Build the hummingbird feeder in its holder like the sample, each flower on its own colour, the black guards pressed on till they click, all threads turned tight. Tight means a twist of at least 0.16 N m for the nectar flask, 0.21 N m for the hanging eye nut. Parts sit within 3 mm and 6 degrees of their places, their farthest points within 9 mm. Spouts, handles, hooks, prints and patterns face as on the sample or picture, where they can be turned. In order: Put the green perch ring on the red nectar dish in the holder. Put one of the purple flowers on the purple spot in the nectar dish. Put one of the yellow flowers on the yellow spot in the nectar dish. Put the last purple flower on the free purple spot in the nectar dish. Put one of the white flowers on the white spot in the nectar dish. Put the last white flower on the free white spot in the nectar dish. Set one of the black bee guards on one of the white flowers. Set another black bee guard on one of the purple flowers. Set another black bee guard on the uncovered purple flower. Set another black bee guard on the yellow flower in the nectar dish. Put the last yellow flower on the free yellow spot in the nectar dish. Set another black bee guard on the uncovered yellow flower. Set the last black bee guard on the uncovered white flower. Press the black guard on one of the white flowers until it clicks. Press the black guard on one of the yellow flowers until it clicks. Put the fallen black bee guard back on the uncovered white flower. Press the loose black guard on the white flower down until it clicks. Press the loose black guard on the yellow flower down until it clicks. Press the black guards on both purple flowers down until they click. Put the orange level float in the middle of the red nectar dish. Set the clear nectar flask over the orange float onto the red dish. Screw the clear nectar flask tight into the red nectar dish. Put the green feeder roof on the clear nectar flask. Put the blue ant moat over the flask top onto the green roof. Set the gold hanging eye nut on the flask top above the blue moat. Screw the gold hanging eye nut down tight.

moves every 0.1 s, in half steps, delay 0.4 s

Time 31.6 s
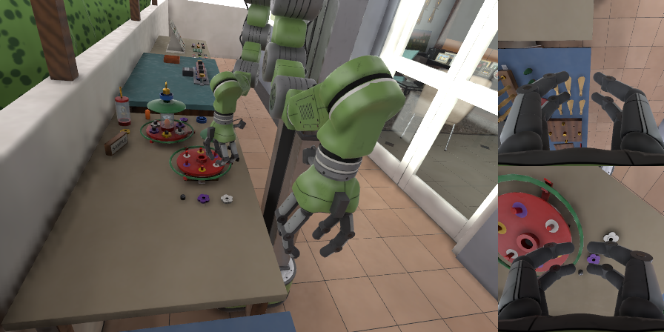C532 R490623446500600500565500424016t518484631i518516631m482516631r482484631e506567521 L534583329500600500599500515036t518526646i518474646m482474646r482526646e530547401

Rt500453510i500545510m500545510r500455510
Rt500466501i500536501m500537501r500464501
Rt500482497
hold
Rr500497499
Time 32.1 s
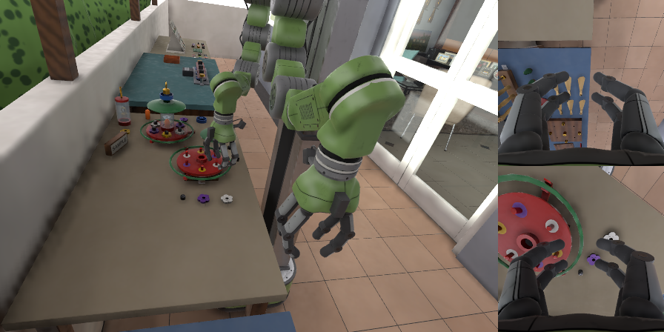C532 R490623446500600500565500424061t518461646i518538646m482537646r482462646e506567521 L535583329500600500599500515036t518526646i518474646m482474646r482526646e530547401

R500496502498498500500t500505500i500498499m500498499r500501499
R500482502498490500500t500513500i500492499m500492499r500508499
R500464500500480500500t500514500i500489500m500489500r500511500
R495446491500472500500t500510500i500489500m500489500r500511500
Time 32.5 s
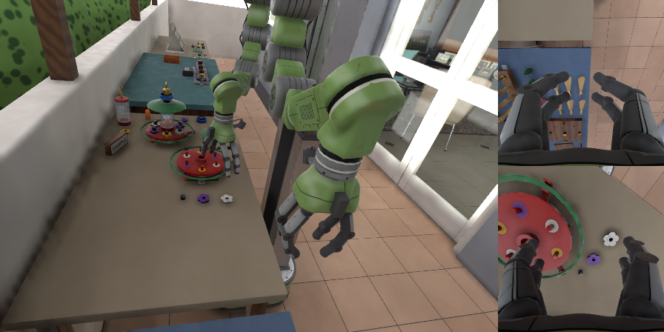C532 R490623446500600500565500424126t518427647i518573647m482574647r482427647e506567521 L535583329500600500599500515036t518526646i518474646m482474646r482526646e530547401

R490438479500468500500t500506500i500488500m500489500r500512500
R477454451500466500500i500489500m500489500r500511500
R467482430502464500500t500504500i500489500m500489500r500511500
R462508423500464500500t500505500i500488500m500489500r500512500
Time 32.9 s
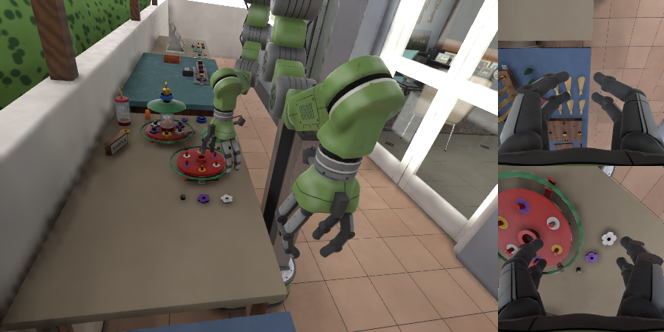C532 R490620446500600499570500428112t518438647i518565647m482566647r482434647e506566521 L535583329500600500599500515036t518526646i518474646m482474646r482526646e530547401

R467528432500464500500t500507500i500488500m500489500r500512500
R479556455498464500500t500508500i500488500m500489500r500512500
R490576479498464502500t500508500i500488500m500488500r500512500
R498582498498466502500t500508500i500488500m500488500r500512500
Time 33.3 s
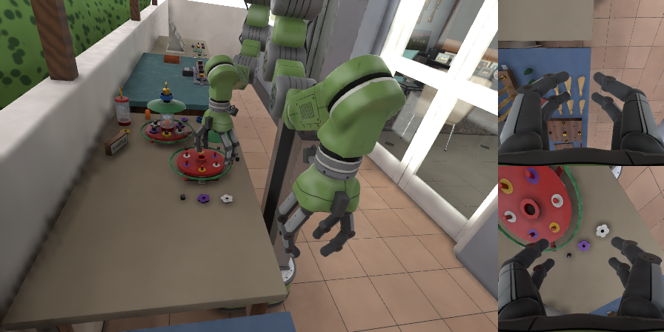C532 R486611437500600500585500447092t518444647i518552647m482553647r482448647e503561511 L535583329500600500599500515036t518526646i518474646m482474646r482526646e530547401

R502574502498466500500t500508500i500488500m500488500r500512500
R502562504496466500500t500509500i500495500m500495500r500505500
R502550502498466500500t500511500i500495500m500495500r500505500
R502534502498472500500t500512500i500498500m500496500
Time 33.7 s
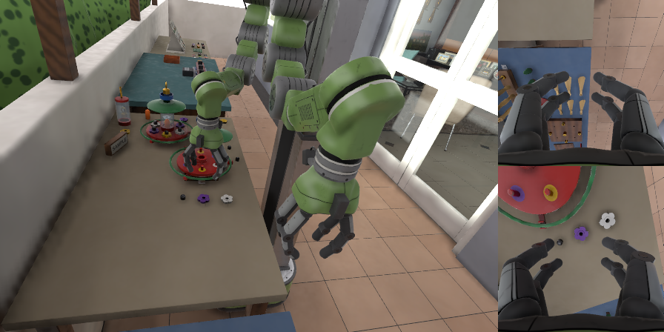C532 R481623426500600501596500474066t518455647i518536647m482538647r482464647e500560501 L534584328500600500599500515036t518526646i518474646m482474646r482526646e530547401

R502522502498478500500t500504499i500491498m500491498r500509498
R500510504t500514496i500478493m500476493r500523493
Rt500503499i500497499m500497499r500503499
Rt500501501i500507502m500506502r500493502
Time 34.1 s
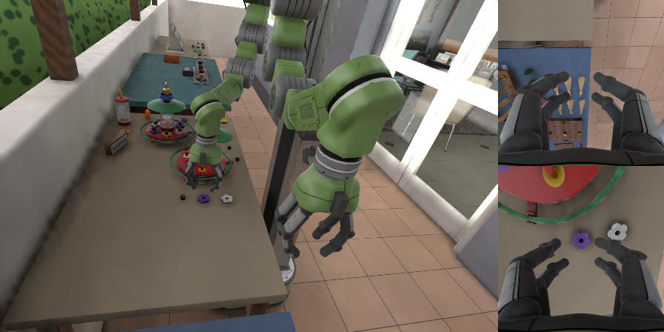C532 R481634426501600500600499495048t518465647i518528647m482530647r482471647e500562500 L534583329500600500599500515036t518526646i518474646m482474646r482526646e530547401

R502498502500500502500
hold
hold
R502514500500504500500m500501500
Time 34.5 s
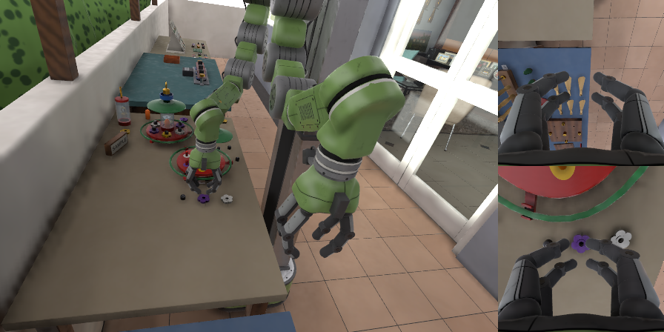C532 R480638426501600500600499505020t518477645i518514643m482514643r482487643e499563500 L534583328500600500599500515036t518526646i518474646m482474646r482526646e530547401

R504528500500508500500
R504536502500508500500
R502534502500508500500
R502528502500510500500
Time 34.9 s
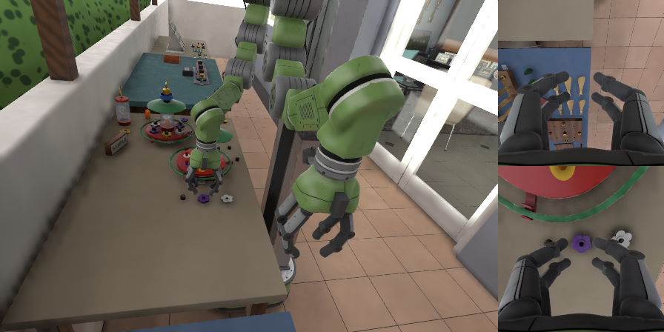C532 R481637426500600500600500505036t518473647i518526647m482526647r482474647e500563500 L534583329500600500599500515036t518526646i518474646m482474646r482526646e530547401

R502520502500510500500
hold
R500502502
hold
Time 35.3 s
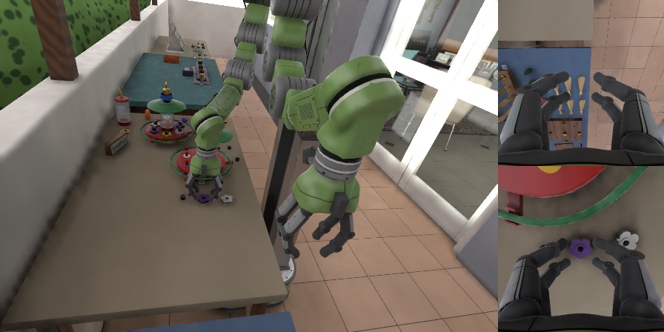C532 R481644426500600500600500499037t518473647i518526647m482526647r482474647e499563499 L534583329500600500599500515036t518526646i518474646m482474646r482526646e530547401

hold
Rt500503500i500497500m500497500r500503500
R502502502t500509500i500491500m500491500r500509500
Rt500512500i500488500m500488500r500512500
Rt500513500i500488500m500488500r500512500
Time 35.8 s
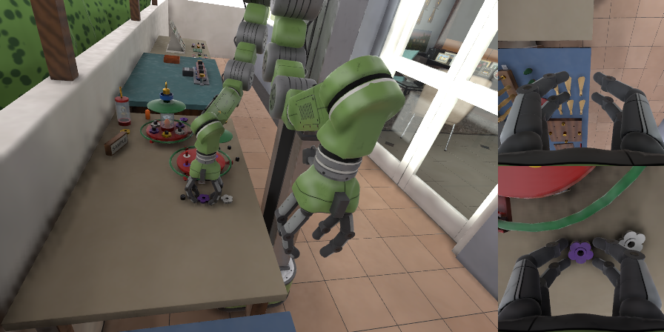C532 R481647426500600500600500495037t518473647i518526647m482526647r482474647e499563498 L534583329500600500599500515036t518526646i518474646m482474646r482526646e530547401

Rt500503498i500495498m500495498r500505498
Rt500506496i500488495m500488495r500511495
Rt500511494i500481491m500481491r500518491
Rt500513495i500481492r500519492
Rt500512495
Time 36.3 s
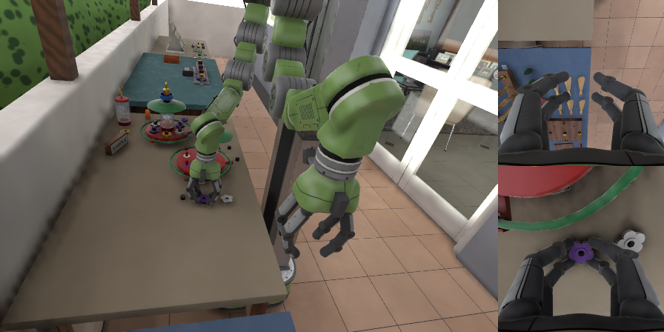C532 R481647425500600500600500495019t518483648i518518648m482519648r482482648e499563498 L535583329500600500599500515036t518526646i518474646m482474646r482526646e530547401

R502498504
R502492504
R500484502
R500474500
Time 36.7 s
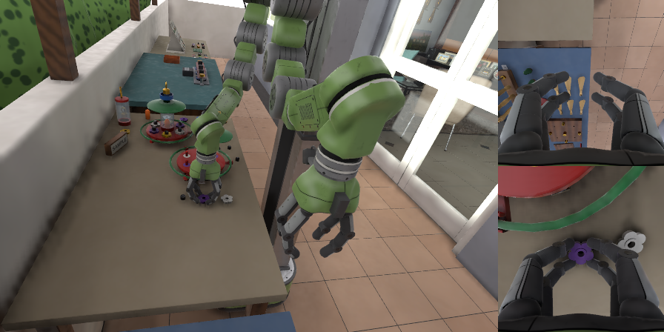C532 R481647426500600500600500495017t519484646i518517646m482517646r482483646e499563498 L534583328500600500599500515036t518526646i518474646m482474646r482526646e530547401

R502472502
R502482502
hold
hold
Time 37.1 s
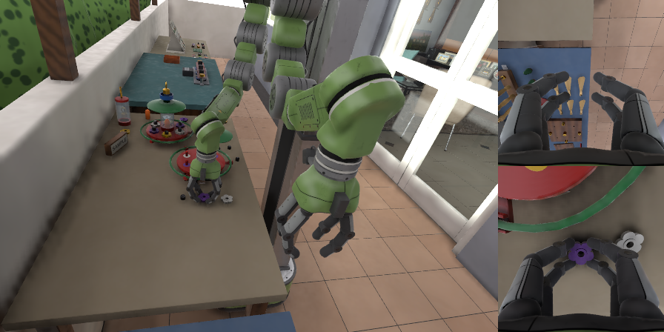C532 R481646426500600500600500495017t519484646i518517646m482516646r482483646e499563498 L534583329500600500599500515036t518526646i518474646m482474646r482526646e530547401

R502478502500498500500
R502452502500494500500
R500424502500490500500
R495410510500488500500
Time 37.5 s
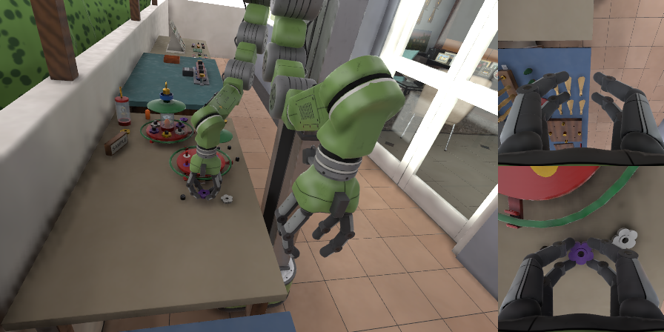C532 R481642426500600500600500495017t519484646i518517646m482516645r482484646e499563499 L534583329500600500599500515036t518526646i518474646m482474646r482526646e530547401

R483412530500488500500
R468430555500488500500
R454460575502488500500
R446484587502488500500i501482493m501484494r501517493
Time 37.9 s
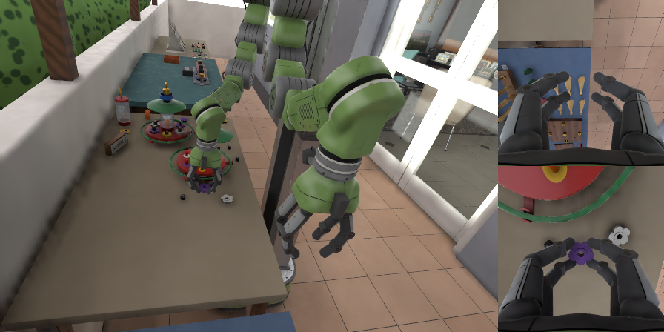C532 R481634426500600500600500499017t519484646i518517646m482516645r482484646e500562501 L534583328500600500599500515036t518526646i518474646m482474646r482526646e530547401

R446498589502490500500e498502558 Le500502498
R449502581502488500500
R459502568502488500500
R468502555502488500500t498511496i501482492m501485494r501517493
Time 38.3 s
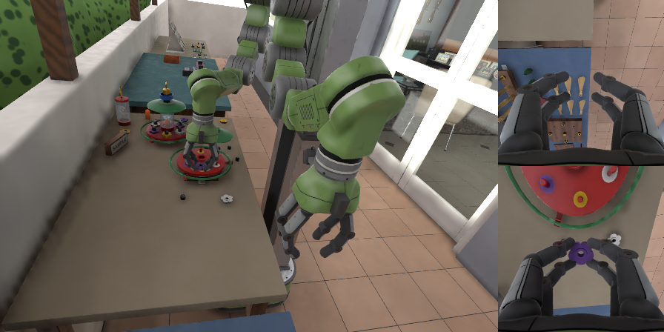C532 R475619435500600499600500507017t520484646i518517646m482516645r482484646e499562509 L535583329500600500599500515036t518526646i518474646m482474646r482526646e530547401

R476498540500492500500i501481492m501485494r501516493
R485498527500494500500i501481492m501486495r501514494
R493498513i501481492m501487495r501514494
Ri501481492m501487495r501513495
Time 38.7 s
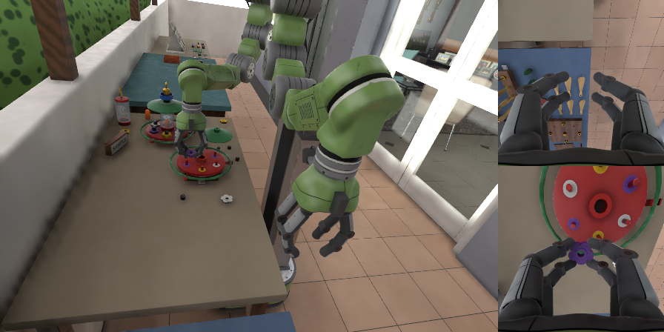C532 R465620451500600500599500516017t520484646i518517646m482516645r482485646e500562520 L534583329500600500599500515036t518526646i518474646m482474646r482526646e530547401

Rt499513495i501481492m501487495r501513495
R502500502i501481492m501487495r501513495
R502502502i502481492m502487495r502513495
R502516504502508502500i502481492m502487495r502513495
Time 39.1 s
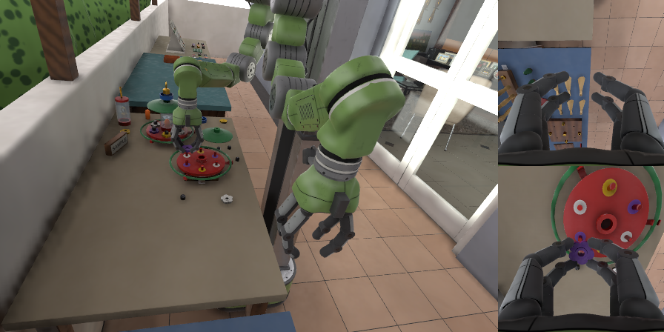C532 R461619457501600499598500520019t519483646i518517646m482515645r482486645e500562524 L534583329500600500599500515036t518526646i518474646m482474646r482526646e530547401

R502534504502518502500i502481492m502487495r502513495
R500544502500518500500i502481492m502487495r502513495
R500542500500512500500i502481492m502487495r502513495
R500536502i502481492m502487496r502513495
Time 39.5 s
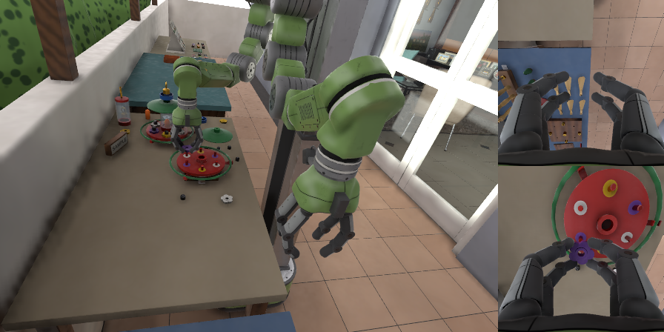C532 R461620457501600500598500520018t519483646i518517646m482515645r482486645e500563524 L534583328500600500599500515036t518526646i518474646m482474646r482526646e530547401

R502528502i502481492m502488496r502513495
R502528504i502481492m502488496r502513495
R502526502i502481492m502488495r502513495
R502518502i502481492m502488495r502513495
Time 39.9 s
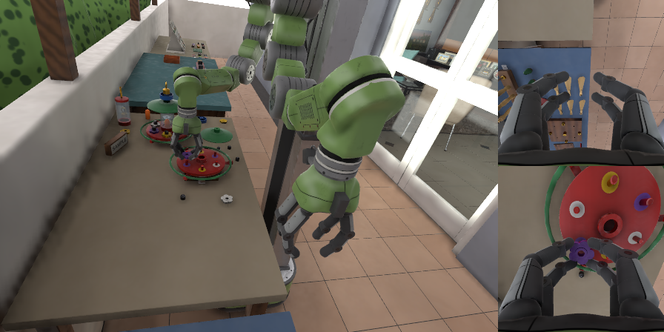C532 R461628457500600501600500510018t519483646i518517646m482515645r482486645e500565523 L534583329500600500599500515036t518526646i518474646m482474646r482526646e530547401

Ri502481492m502488495r502513495
Ri502481492m502488495r502513495
Ri502481492m502488495r502513495
Rt499510496i502485494m502491496r502510496
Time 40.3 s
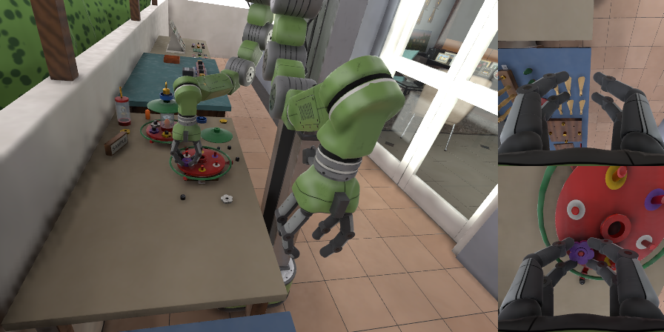C532 R461634457500600501600500509018t519483646i518517646m482515645r482486645e500567523 L534583328500600500599500515036t518526646i518474646m482474646r482526646e530547401

R502502502t499503499i501495498m501497499r501503499
Rt500499500i500501500m500501500r500499500
Rt500499500i500501500m500501500r500499500
R500500504t500498500i500502500m500502500r500498500
R500494504t500498500i500502500m500502500r500498500
R502484502t500494500i500505500m500506500r500494500
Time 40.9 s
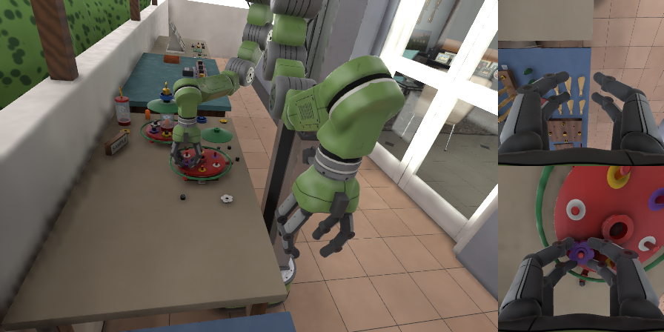C532 R461635457500600501600500509019t520483646i518517646m482515645r482486645e500567523 L534583329500600500599500515036t518526646i518474646m482474646r482526646e530547401

R502470502t499490500i500509500m500511500r500489500
R502462502t499493500i500509500m500511501r500489501
R500454502i500504500m500506501r500493501
R498450504r500498501
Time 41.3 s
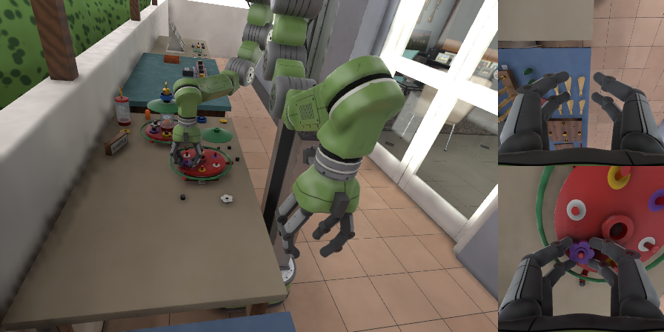C532 R461634457500600501600500509024t520480646i518520646m482518646r482483646e500567523 L534583329500600500599500515036t518526646i518474646m482474646r482526646e530547401

R475454509500494500500
R448460517500486500500
R425462522500480500500
R411458525500478500500
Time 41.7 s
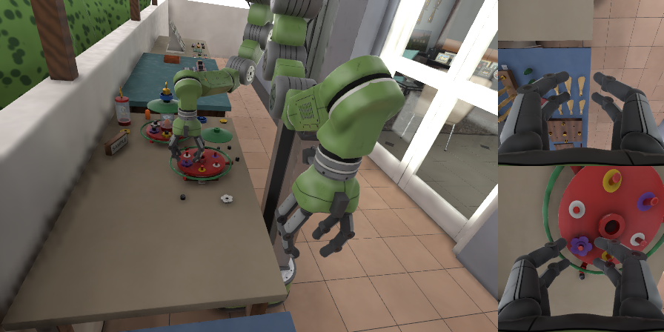C532 R461627457500600501600500509041t519472646i518529646m482528646r482472646e500565524 L534583329500600500599500515036t518526646i518474646m482474646r482526646e530547401

R402460528500476500500
R400466530500476500500
R398476531500476502500
R398484531502476502500
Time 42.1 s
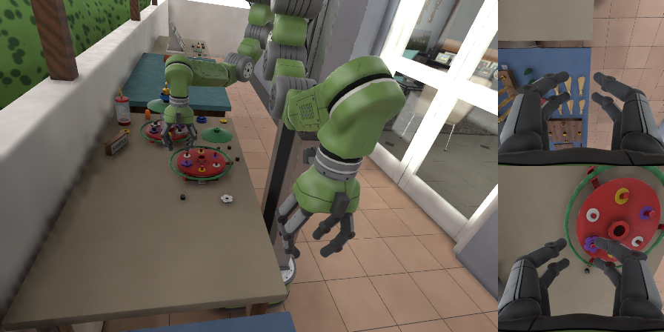C532 R452618460500600500598500517041t519472646i518528646m482528647r482472647e497562522 L535583329500600500599500515036t518526646i518474646m482474646r482526646e530547401

R400492533502476502500
R399494537500476502500
R406498550500476502500
R415498565500476502500
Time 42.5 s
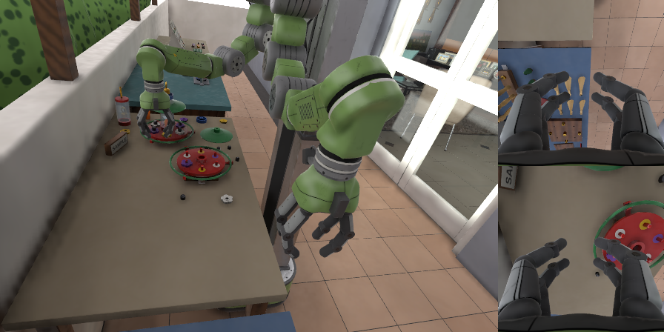C532 R431612465500600500594500534040t519472646i518528646m482528647r482472647e487557519 L534583329500600500599500515036t518526646i518474646m482474646r482526646e530547401

R429500579500478502500
R440500590500476502500
R449504597500476502500
R455512598500476502500
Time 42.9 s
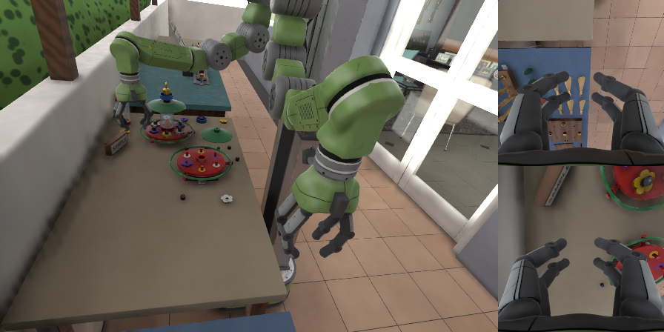C532 R410611473500600500587500550040t519472646i518528646m482528647r482472647e474552516 L534583328500600500599500515036t518526646i518474646m482474646r482526646e530547401

R459528596500476500500
R460540592500476500500
R463556585500476500500
R465564579502478502500
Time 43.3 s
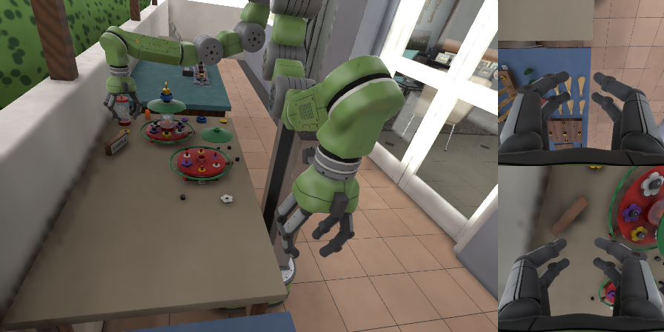C532 R396611491500600500577500564040t519472646i518528646m482528647r482472647e467550522 L534583329500600500599500515036t518526646i518474646m482474646r482526646e530547401

R472568571502478502500
R475564562500476502500
R481556550500476502500
R486544541500478502500
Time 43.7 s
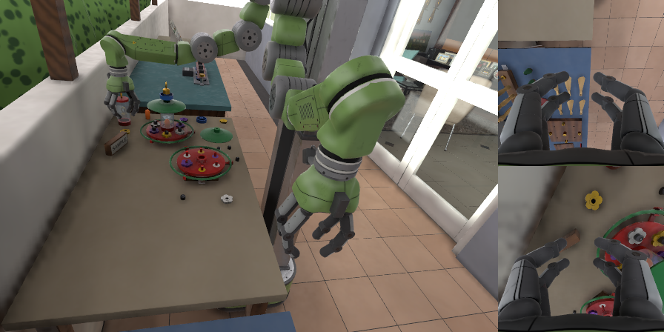C532 R388619509501600499565500576040t519472646i518528646m482528647r482472647e462550529 L534583329500600500599500515036t518526646i518474646m482474646r482526646e530547401

R491532529500482502500
R494520521500486502500
R497510510500492502500
R500502504
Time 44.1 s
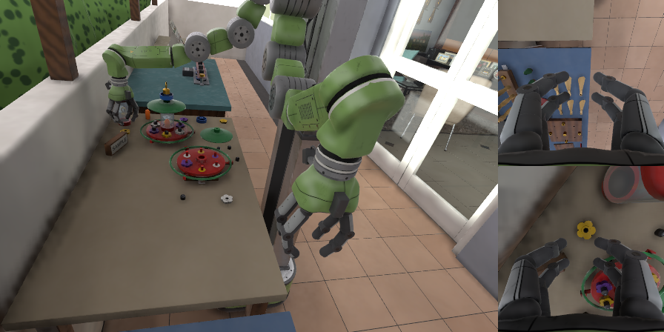C532 R382633522501600500551500586040t519472646i518528646m482528647r482472647e456551533 L534583329500600500599500515036t518526646i518474646m482474646r482526646e530547401

R502498502
hold
hold
hold
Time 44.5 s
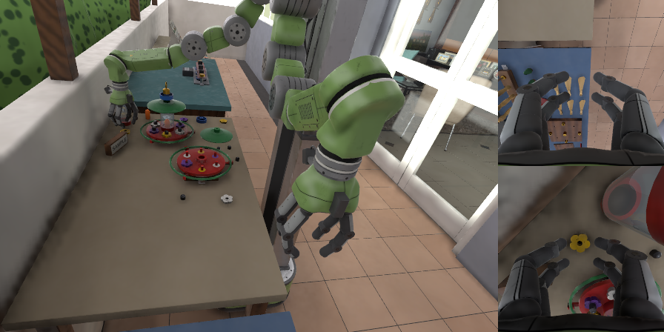C532 R380638526500600500542500591040t519472646i518528646m482528647r482472647e454551535 L534583329500600500599500515036t518526646i518474646m482474646r482526646e530547401

R500512500500496500500
R498526500502492498500
R500536500500490498500
R500534500500490500500
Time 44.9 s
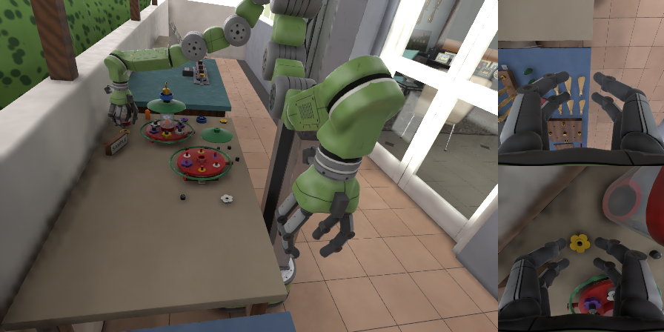C532 R380638526500600500542500591040t519472646i518528646m482528647r482472647e454551535 L534583329500600500599500515036t518526646i518474646m482474646r482526646e530547401

R502528502500488502500
R500516500500490502500
R502508502
R504502502500498500500
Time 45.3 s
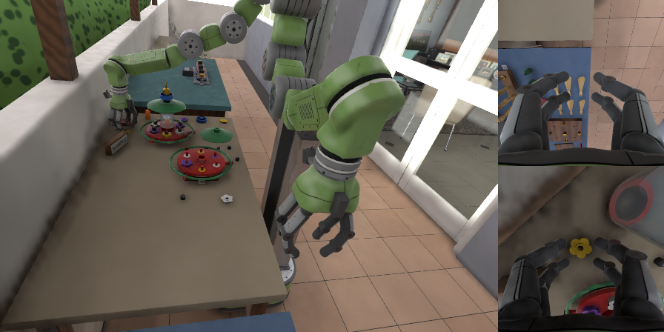C532 R380643526501600500537500593040t519472646i518528646m482528647r482472647e450550534 L534583329500600500599500515036t518526646i518474646m482474646r482526646e530547401

hold
hold
R500500502t500502500i500498500m500497500r500503500
Rt500508500i500492500m500492500r500509500
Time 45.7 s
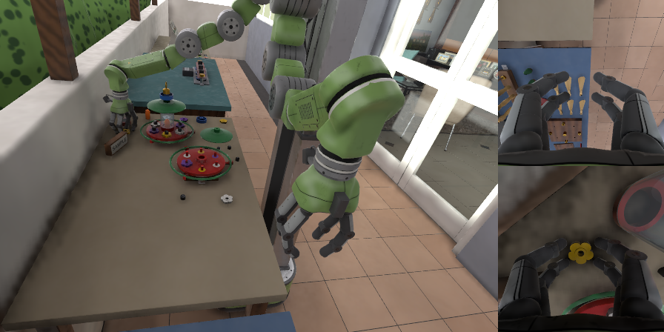C532 R380647526500600500532500595040t519472646i518528646m482528647r482472647e448549534 L534583329500600500599500515036t518526646i518474646m482474646r482526646e530547401

R502502502t500512500i500489500m500488500r500512500
Rt500512500i500489500m500488500r500512500
Rt500511500i500488500m500489500r500511500
Rt500502499i500496499m500495498r500505498
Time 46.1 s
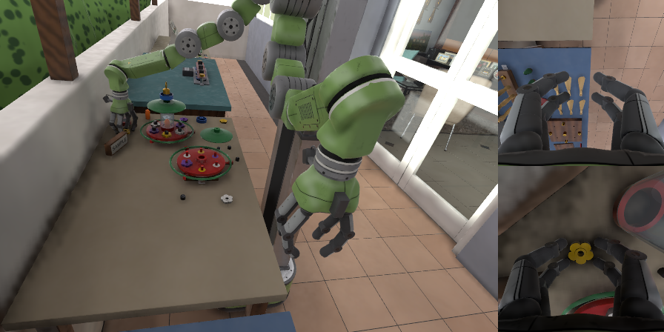C532 R380647526500600500532499595038t519473646i518527646m482527647r482474647e448549534 L534583329500600500599500515036t518526646i518474646m482474646r482526646e530547401

Rt500506496i500489495m500487494r500512494
Rt500511493i500482490m500480490r500519490
Rt500512494i500483492
R504498502m500483492
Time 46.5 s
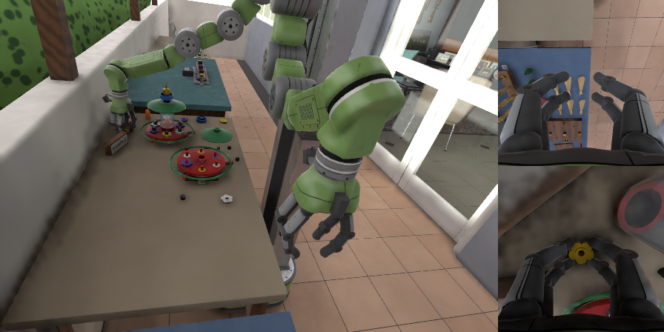C532 R380647526500600500532500595019t519484648i518518648m482518648r482482648e448549534 L535583328500600500599500515036t518526646i518474646m482474646r482526646e530547401

R504490502t499511496m500483493r500518493
R502482502
R500476502
R504474502
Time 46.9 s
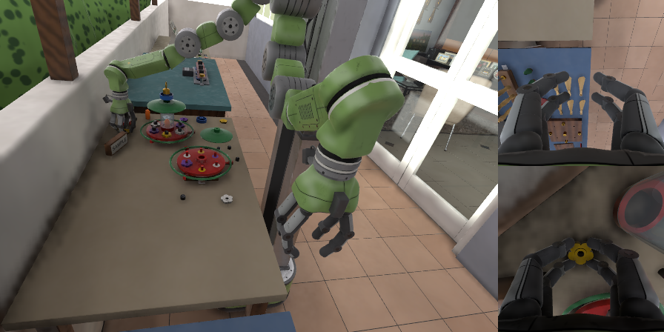C532 R380647526500600500532500595017t519484645i518516645m482516646r482483646e448549534 L534583329500600500599500515036t518526646i518474646m482474646r482526646e530547401

R502482500
R502492502
R502498502
hold
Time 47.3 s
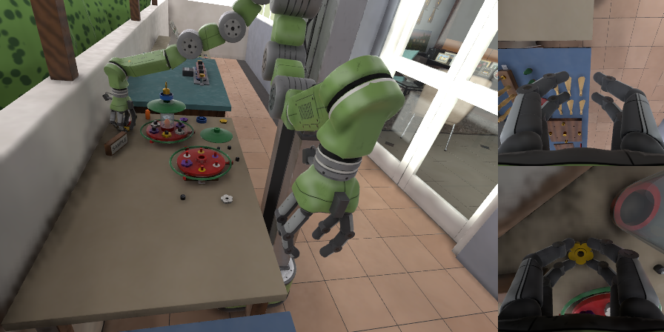C532 R380644526500600501532499595017t519483646i518516645m482516646r482483646e450550534 L534583329500600500599500515036t518526646i518474646m482474646r482526646e530547401

R502496500
R507478493500498500500
R514456481
R522430468500496500500
R526412461500496500500
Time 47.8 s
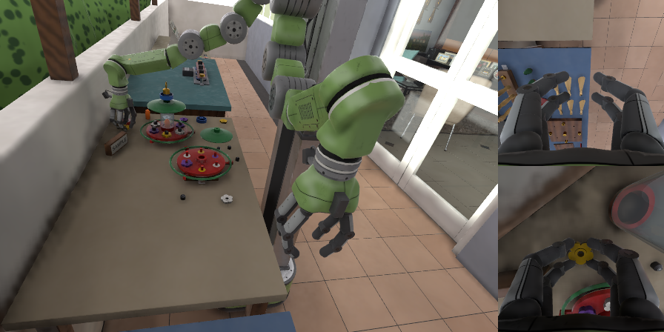C532 R380642526500600501532499595017t519483646i518516645m482516646r482483646e451550534 L534583329500600500599500515036t518526646i518474646m482474646r482526646e530547401

R529400457500496500500
R529400455498496500500
R529400453498496498500
R532402449500496498500
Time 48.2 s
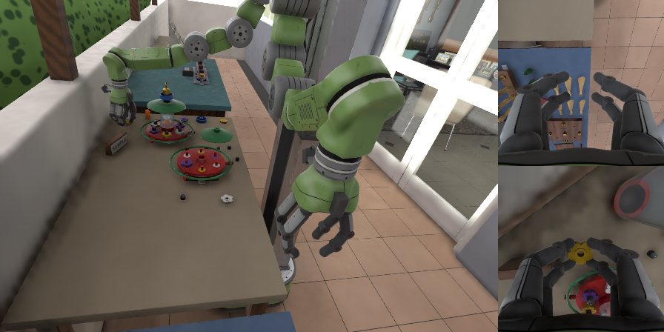C532 R383632521500600501530499595017t519483646i518516645m482516646r482483646e456551533 L534583329500600500599500515036t518526646i518474646m482474646r482526646e530547401

R534406445500496498500
R537412438500496498500
R542420428500496498500
R549434421500496498500
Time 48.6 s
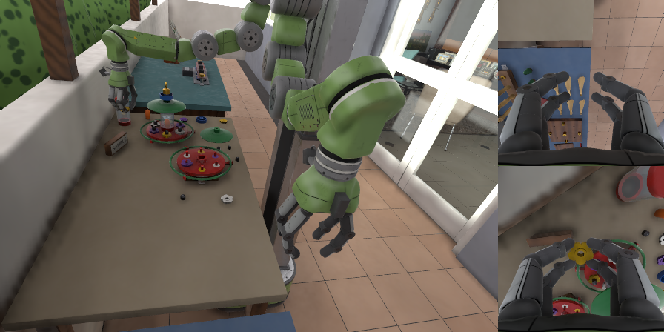C532 R388611511499600500527500596017t519483646i518516645m482516646r482483646e463548530 L535583329500600500599500515036t518526646i518474646m482474646r482526646e530547401

R554454413500496498500
R556472409498496498500
R564488408498496498500
R574496413500496498500
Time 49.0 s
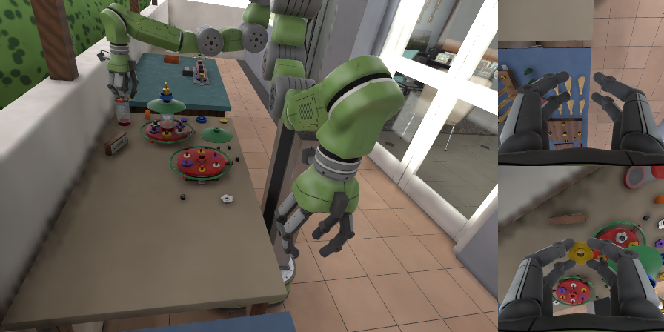C532 R396594498499600501524500597017t519483646i518516645m482516646r482483646e468543525 L534583329500600500599500515036t518526646i518474646m482474646r482526646e530547401

R585498425500496500500
R591498435498496500500
R602500451498496498500
R607502461498496498500
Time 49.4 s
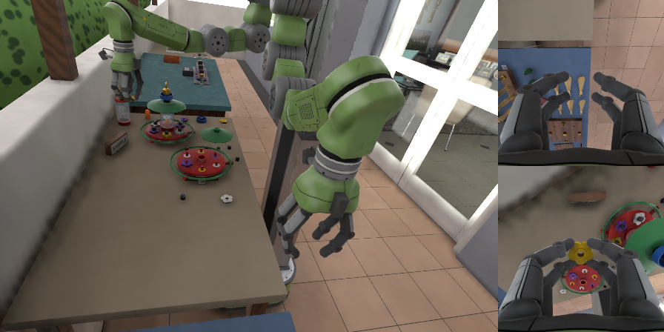C532 R408590479500600501522499598017t519483646i518516645m482516646r482483646e472541519 L534583328500600500599500515036t518526646i518474646m482474646r482526646e530547401

R608508469
R608520471500496498500
R605534475500496498500
R599548476500496500500
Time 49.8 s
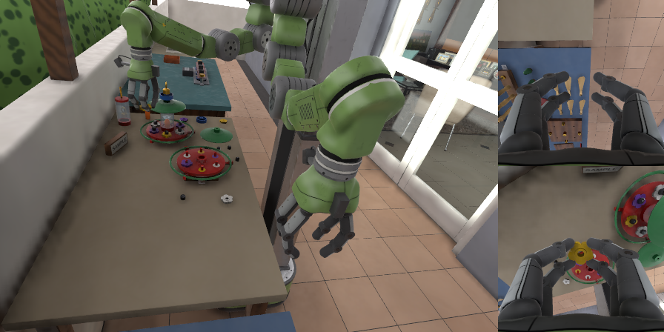C532 R427589466500600501519500598017t519483646i518516645m482516646r482483646e482543516 L534583328500600500599500515036t518526646i518474646m482474646r482526646e530547401

R593562478498496500500
R587570479498496498500
R578574482500496498500
R570572485500496498500
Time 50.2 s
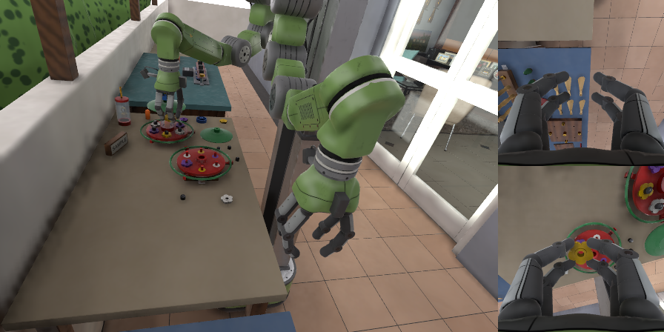C532 R449595459499600501516499599017t519483646i518516645m482516646r482483646e493548519 L534583329500600500599500515036t518526646i518474646m482474646r482526646e530547401

R558560488498496500500
R547548489498496500500
R533534493498496500500
R523522496
